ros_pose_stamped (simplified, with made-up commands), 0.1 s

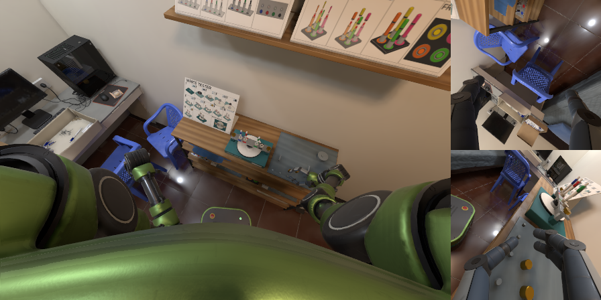R 402 -385 84, 34 82 -46, 76 4 64, 24, tips 0 -21 146, 12 20 147, -12 20 146. L 327 460 224, 42 39 -82, -90 5 -44, 126, tips 0 75 145, 12 -74 147, -12 -74 147. Base. Camera 94 4 989, 44 4 -90, 8 -100 0
right_pose: {position: {x: 0.4022, y: -0.3845, z: 0.0843}, orientation: {x: -0.467, y: -0.716, z: -0.510, w: 0.093}}
right_gripper: {position: 0.0237}
right_thumb: {thumb_x: 0.0000, thumb_y: -0.0209, thumb_z: 0.1457}
right_index: {index_x: 0.0115, index_y: 0.0201, index_z: 0.1468}
right_middle: {middle_x: -0.0115, middle_y: 0.0196, middle_z: 0.1465}
left_pose: {position: {x: 0.3267, y: 0.4605, z: 0.2244}, orientation: {x: -0.688, y: 0.660, z: -0.019, w: 0.300}}
left_gripper: {position: 0.1261}
left_thumb: {thumb_x: 0.0000, thumb_y: 0.0752, thumb_z: 0.1454}
left_index: {index_x: 0.0115, index_y: -0.0740, index_z: 0.1466}
left_middle: {middle_x: -0.0115, middle_y: -0.0740, middle_z: 0.1466}
base: {forward: 0.0000, left: 0.0000, turn_left: 0.000}

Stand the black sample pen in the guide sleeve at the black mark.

right_pose: {position: {x: 0.3910, y: -0.4179, z: 0.0882}, orientation: {x: -0.590, y: -0.550, z: -0.591, w: 0.026}}
right_gripper: {position: 0.0235}
right_thumb: {thumb_x: 0.0000, thumb_y: -0.0210, thumb_z: 0.1457}
right_index: {index_x: 0.0115, index_y: 0.0195, index_z: 0.1470}
right_middle: {middle_x: -0.0115, middle_y: 0.0198, middle_z: 0.1473}
left_pose: {position: {x: 0.3268, y: 0.4603, z: 0.2244}, orientation: {x: -0.688, y: 0.660, z: -0.019, w: 0.300}}
left_index: {index_x: 0.0115, index_y: -0.0741, index_z: 0.1465}
left_middle: {middle_x: -0.0115, middle_y: -0.0741, middle_z: 0.1465}
base: {forward: 0.0001, left: 0.0001, turn_left: 0.000}
